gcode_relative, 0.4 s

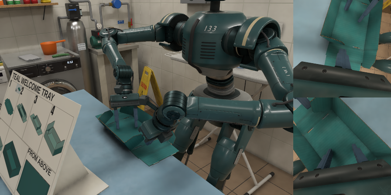R 450 -39 17, 25 44 -86, 86 -50 0, 60. L 466 125 40, 2 -57 -82, -100 -1 -2, 0. Base. Camera 829 644 477, -52 -75 -41, -81 59 -4

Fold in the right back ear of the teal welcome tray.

T1 G91 G1 X0.0 Y0.0 Z0.0 A0.0 B0.0 C0.0 S59.7
T2 G91 G1 X-72.7 Y43.9 Z3.2 A0.0 B0.0 C0.0 S0.1
